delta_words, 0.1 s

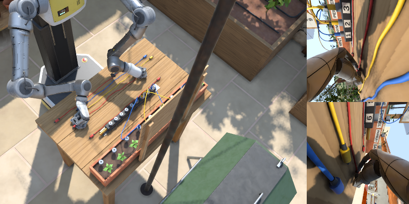R -259 1698 718, -59 57 -57, 69 0 -72, 0, tips 18 40 122, 20 64 123, 7 48 69, -11 45 61. L 126 1699 1123, 50 58 65, -79 0 61, 0, tips 18 -41 122, 19 -64 124, 7 -48 68, -11 -46 61. Base. Camera 1708, 10 88 47, 99 -11 0

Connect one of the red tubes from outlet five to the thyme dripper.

R right 1 up 15 away 1 tipaway 0t502522490i503479488m500500499r500502499 L left 1 up 14 near 1t502478489i504523487m500499499r500499500 B500500500
